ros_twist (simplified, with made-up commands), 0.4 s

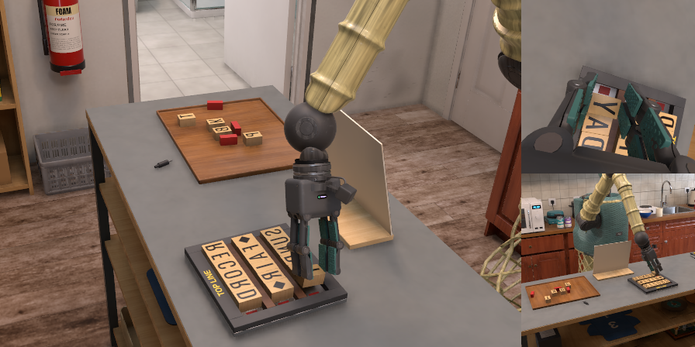R 737 -88 67, 15 41 -90, 99 -10 12, 41. Base. Camera 1303 588 752, -47 -72 -51, -85 53 4

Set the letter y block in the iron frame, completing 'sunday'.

twist: {linear: {x: -0.005, y: 0.001, z: -0.012}, angular: {x: 0.01, y: 0.08, z: 0.00}}
gripper: {position: 0.031}
cmd_vel: {linear: {x: 0.000, y: 0.000}, angular: {z: 0.000}}
